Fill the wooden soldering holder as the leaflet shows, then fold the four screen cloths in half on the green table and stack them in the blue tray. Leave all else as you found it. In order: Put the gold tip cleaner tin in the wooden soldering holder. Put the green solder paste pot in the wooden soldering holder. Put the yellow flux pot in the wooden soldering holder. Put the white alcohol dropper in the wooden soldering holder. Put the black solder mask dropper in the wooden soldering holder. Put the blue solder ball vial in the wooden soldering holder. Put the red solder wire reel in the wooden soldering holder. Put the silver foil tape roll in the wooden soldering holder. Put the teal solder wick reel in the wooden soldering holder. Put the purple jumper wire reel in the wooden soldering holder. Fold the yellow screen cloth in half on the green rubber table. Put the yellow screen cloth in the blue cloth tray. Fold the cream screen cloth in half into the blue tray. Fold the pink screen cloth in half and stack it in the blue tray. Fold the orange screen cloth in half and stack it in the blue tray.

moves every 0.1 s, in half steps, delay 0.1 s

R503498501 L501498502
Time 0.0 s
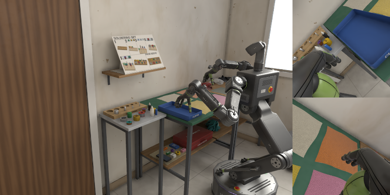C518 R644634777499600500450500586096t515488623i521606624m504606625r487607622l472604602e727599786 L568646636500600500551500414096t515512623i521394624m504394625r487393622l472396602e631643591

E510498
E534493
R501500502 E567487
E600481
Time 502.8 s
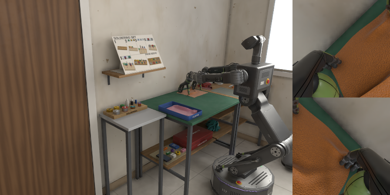C518 R636671856510599491424514564071t515504624i521590626m504590625r487590621l472591609e714607807 L600674824504600495559494420096t515510624i521398625m504398626r487397622l472399604e618612731

Ri500499500 L491504505
L493504502
hold
L498502499m500496500
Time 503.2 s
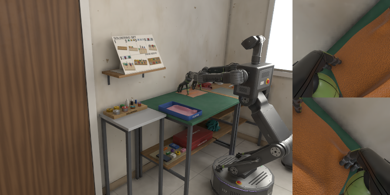C518 R636671856510599491424514564070t515504624i521589626m504589625r487590621l472591609e714607807 L599674825504600495559494420096t515510624i521398625m504392625r487397622l472399604e620612732

Lm500497500
Lm500498500
Rm499507501 L500502497500500500500m500499500
L501500496506500505500
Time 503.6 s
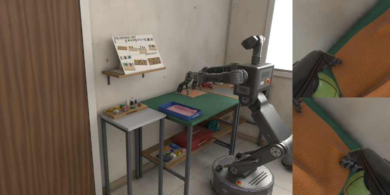C518 R636671856511599491424514564070t515504624i521589626m504589625r487590621l472591609e714607807 L598674825503600496559495420096t515510624i521398625m504393625r487397622l472399604e620612732

L502498494512500507500m501500500
Ri500501500 L502498491515500510500m501502500
L505500491515500510500m500504500
L505504494509500507500
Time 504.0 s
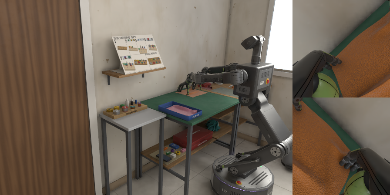C518 R636671856511599491424514564070t515504624i521589626m504589626r487590621l472591609e714607807 L599674824496600506560508420096t515510624i521398625m504395625r487397622l472399604e613613726

L504506495506500505500m500502500
Rm500508500 L505506494t501499500
L507506491
L512506489t502500500
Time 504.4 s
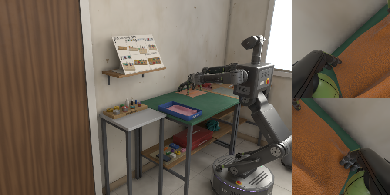C518 R636671856511599491424514564070t515504624i521589626m504589625r487590621l472591609e714607807 L599674824494600508559510420096t514508624i521398625m504396625r487397622l472399604e611613724

L514506488
L514506488
L513506487t503506499
L513508487t503507498
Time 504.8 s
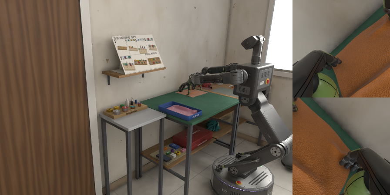C518 R636671856511599491424514564070t515504624i521589626m504589625r487590621l472591609e714607807 L602674822494600508559510420092t514504625i521398625m504396625r487397622l472399604e609613723

L512508489t503508497
L512506492t503509497
L509506492
Lt503505499
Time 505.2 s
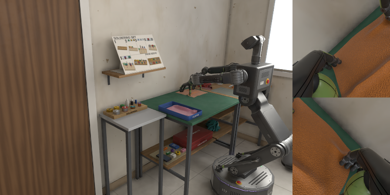C518 R636671856511599491424514564070t515504624i521589626m504589625r487590621l472591609e714607807 L603674820494600508559510420096t515508623i521398625m504396625r487397622l472399604e608614722

Lt503502500
Lt503500500
Lt503499500
Rt500505500i500496500m500499501r500495500l500495501 Lt501492502i500503500m500507500r500505500l500505502
R501500498m500496500l500495501 L504500498t499483501i500510500m500513500r500512500l500510505
R501496498t500505500i500496500m500495500r500495500l500497500 L503496500t499484501m500513500r500511500l500511504
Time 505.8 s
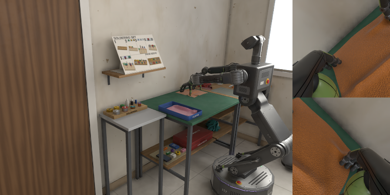C518 R636671856511599491424514564067t515506624i521587626m504589625r487587621l473586610e714607807 L604674820494600507559509420090t516506624i521401626m504401625r487400622l472403606e608614721

R502494497500500500500t500504500i500496500m500495500r500496500l499502499 L500492500500500500500i500506498m500512500r500511500l500512502
R502494497502500501500i500496500m500495500l499503498 L500490500t500489500i500508499m500512500r500512500l500507501
R502494497503498502500t500505500m500499500r500496500l499499498 L500488500498502499500t500496500i500512500m500511500r500512500l500505500
R504496495503498505500t499500500i500500499r500499500l499504498 L499490502497502498500t500497500i500511500m500505500r500505500l500504500
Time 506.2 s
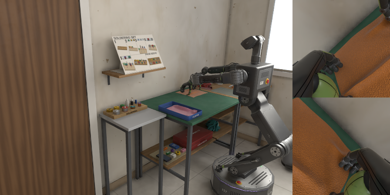C518 R636670856510599492424513563056t515512624i521582626m504583625r487582621l473583611e716607808 L604673820495600507559508420055t515488625i521416625m504419625r487418622l472417609e608613722

R504496495503500505500t500499500i500499500m500499500r500501500l501497499 L499492502495502496500t500497500i500505500m500503500r500503500l500503500
R502498497503500505500t500499500l500502499 L499494502495502496500i500503500
R501500498503498505500 L498496503497502498500t500499500r500507500l500505500
R501502498503498505500 L499498502497502498500t500493499i500505500m500503500r500507500l500506500
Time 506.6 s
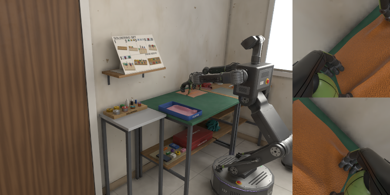C518 R636670857507600495423509563055t515512624i521581625m504582625r487582621l473583609e719607809 L603672821498600504558504419048t515485625i521422625m504422625r487421622l472420609e609612723

R501500496 L499500502497502498500t500497500i500501500m500501500r500505500
R502498497503500502500i500501500 L499500502497502498500t500501500i500499500m500499500r500496500l500496500
R502498497505500504500 L499502502497502498500t500503500
R501500498503498505500 L500502500
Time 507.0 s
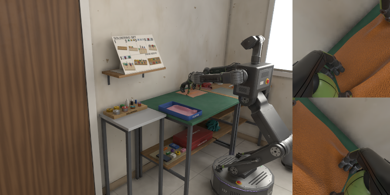C518 R636671857504600497422505563055t515512624i521582625m504582625r487582621l473584609e722607810 L603672822500600501557501418045t515483624i521423625m504423625r487424622l472422609e611612725

R500502497503498505500 L501504498
R500502497503500505500 L500504497500500500500
R502500497503500502500 L500504497
R502500497 L501504498
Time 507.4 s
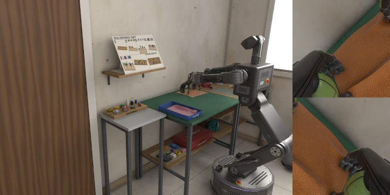C518 R635672857500600499422501562055t515512624i521582625m504582625r487582621l473584609e723608811 L603674822500600500556500417047t515484624i521423625m504422625r487422622l472420609e611613725

L501506498
R500500497 L500504497
hold
L501500496
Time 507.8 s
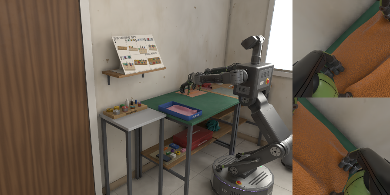C518 R635672857500600500422500562055t515512624i521582625m504582625r487582621l473584609e723608811 L603675822500600500556500417047t515484624i521423625m504422625r487422622l472420609e612613725

hold
L500500497
hold
R502500497
R501502496 L500502497
R501504496 L500506497497500500500t500500501
R502506497
